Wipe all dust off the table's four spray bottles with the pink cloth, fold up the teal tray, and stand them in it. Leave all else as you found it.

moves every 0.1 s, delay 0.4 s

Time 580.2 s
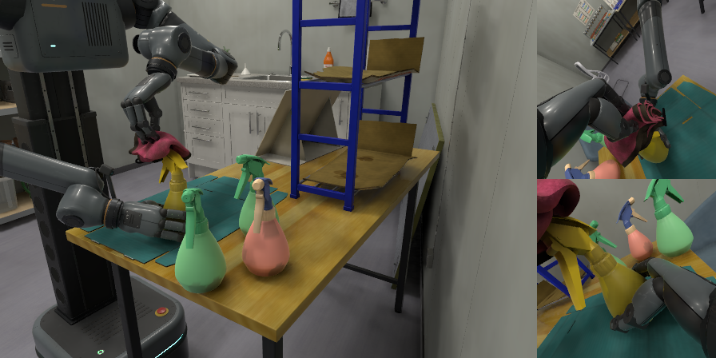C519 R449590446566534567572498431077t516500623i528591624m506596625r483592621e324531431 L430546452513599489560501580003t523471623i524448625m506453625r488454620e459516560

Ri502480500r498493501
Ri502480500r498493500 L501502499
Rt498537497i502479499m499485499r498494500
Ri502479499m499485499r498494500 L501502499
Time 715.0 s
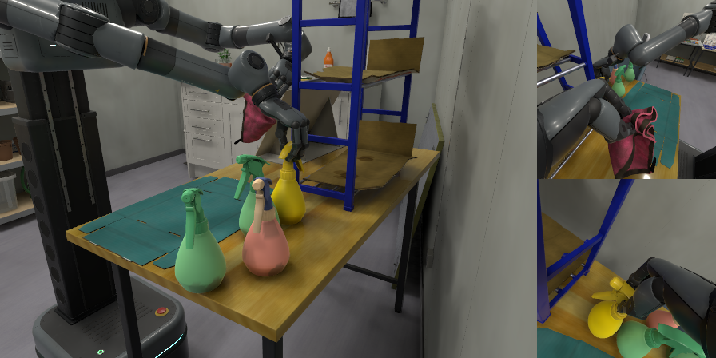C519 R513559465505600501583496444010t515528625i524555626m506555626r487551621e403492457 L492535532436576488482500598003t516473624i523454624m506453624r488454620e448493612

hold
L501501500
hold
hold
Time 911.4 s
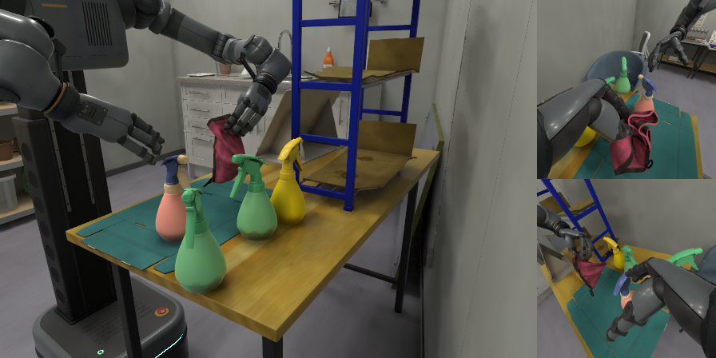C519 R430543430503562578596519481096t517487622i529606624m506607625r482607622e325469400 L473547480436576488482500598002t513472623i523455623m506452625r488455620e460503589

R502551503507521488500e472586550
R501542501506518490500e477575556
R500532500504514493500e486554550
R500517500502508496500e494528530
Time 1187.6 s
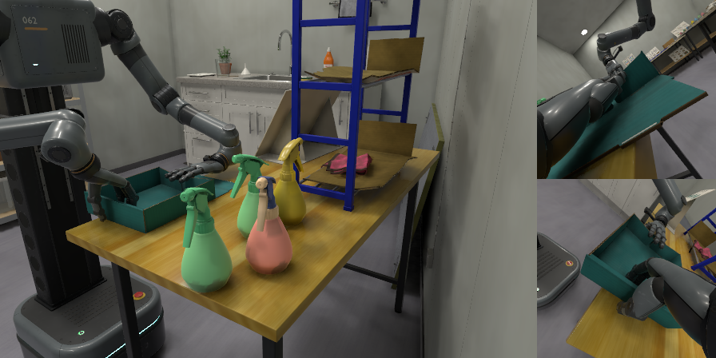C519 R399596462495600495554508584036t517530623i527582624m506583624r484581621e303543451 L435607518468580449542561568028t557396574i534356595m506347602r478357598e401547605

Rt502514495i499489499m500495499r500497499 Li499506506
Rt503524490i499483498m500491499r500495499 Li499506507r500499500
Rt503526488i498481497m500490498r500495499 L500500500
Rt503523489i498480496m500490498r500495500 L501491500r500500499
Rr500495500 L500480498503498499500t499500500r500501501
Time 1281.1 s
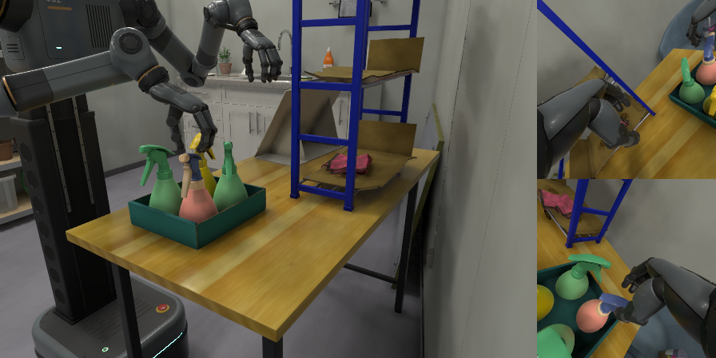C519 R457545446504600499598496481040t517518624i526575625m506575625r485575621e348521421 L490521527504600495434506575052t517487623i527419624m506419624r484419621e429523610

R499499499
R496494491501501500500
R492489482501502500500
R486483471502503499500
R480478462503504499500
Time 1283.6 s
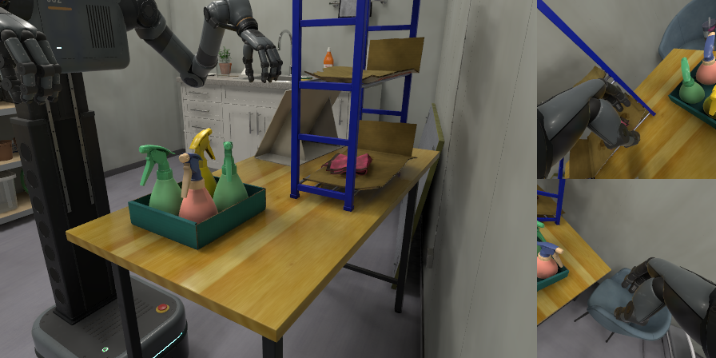C519 R409514393507600498594493468040t517518624i526575625m506575625r485575621e301503418 L490521527504600495434506575052t517487623i527419624m506419624r484419621e429523610

hold
hold
hold
hold
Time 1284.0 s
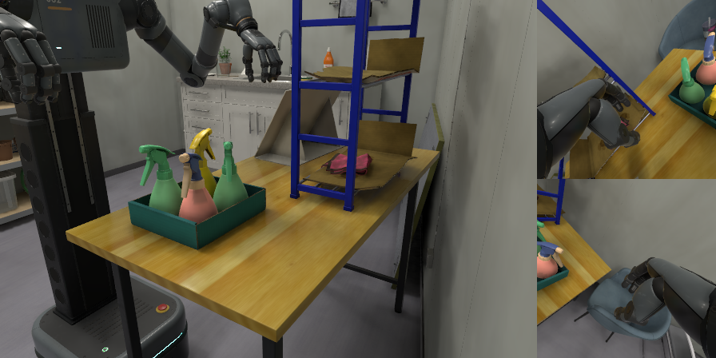C519 R409514393507600498594493468040t517518624i526575625m506575625r485575621e301503418 L490521527504600495434506575052t517487623i527419624m506419624r484419621e429523610

hold
hold
hold
hold
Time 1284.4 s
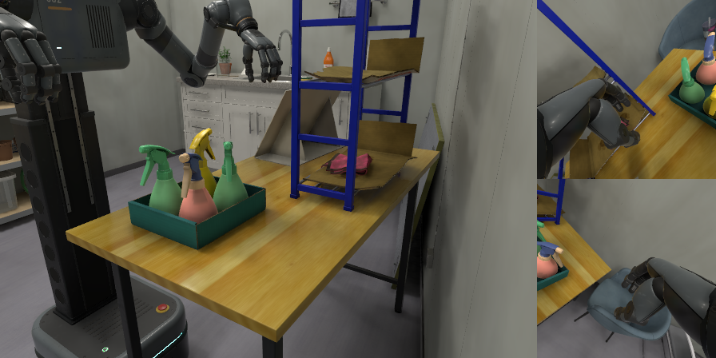C519 R409514393507600498594493468040t517518624i526575625m506575625r485575621e301503418 L490521527504600495434506575052t517487623i527419624m506419624r484419621e429523610

done
